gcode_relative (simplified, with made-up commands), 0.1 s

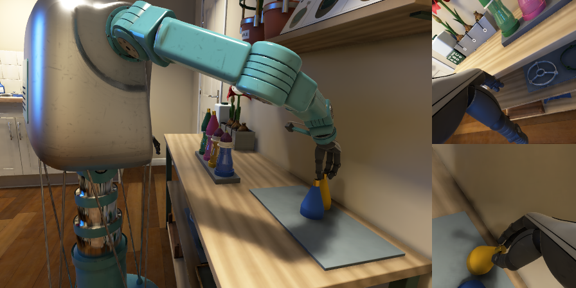R 543 -470 112, 0 0 -100, 99 -10 0, 22, tips 15 28 124, 21 66 126, 4 66 125. L 311 302 17, 0 0 -100, -100 0 0, 96, tips 15 12 123, 21 -106 124, 4 -106 125. Base. Camera -186 -795 368, 63 74 -24, 77 -64 5

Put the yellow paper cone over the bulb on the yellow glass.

T1 G91 G1 X0.0 Y0.0 Z0.0 A0.0 B0.0 C0.0 S14.3
T1 M100 (thumb) 0.0 1.1 0.0
T1 M100 (index) 0.0 -1.8 0.0
T1 M100 (middle) 0.0 -1.9 0.0
